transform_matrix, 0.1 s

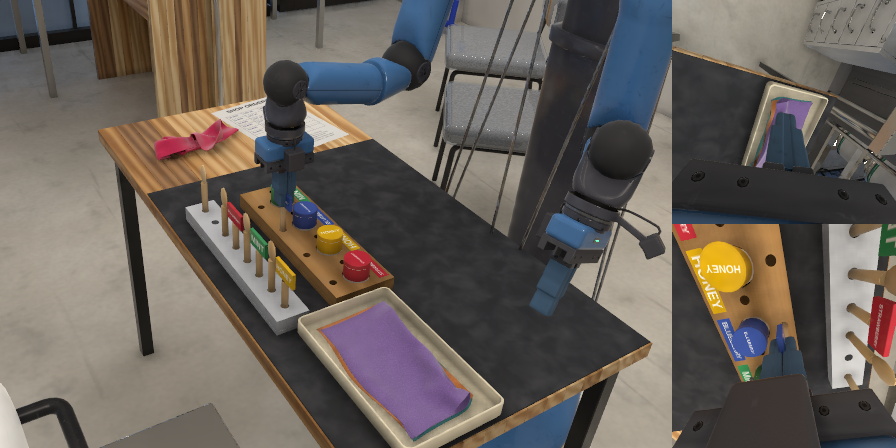R 505 -137 102, 0 0 -100, 100 -4 0, 5. L 412 384 188, 40 6 -91, 90 12 41, 0. Base. Camera 1084 809 790, -50 -67 -56, -82 57 6
right matrix: 0.040 0.999 0.002 0.505 0.999 -0.040 -0.002 -0.137 -0.002 0.002 -1.000 0.102; gripper: 0.005
left matrix: -0.133 0.905 0.404 0.412 0.991 0.121 0.056 0.384 0.002 0.408 -0.913 0.188; gripper: 0.000
base: 0.000 0.000 0.000

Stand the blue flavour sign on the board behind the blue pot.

right matrix: 0.039 0.999 0.003 0.505 0.999 -0.039 -0.002 -0.137 -0.002 0.003 -1.000 0.098
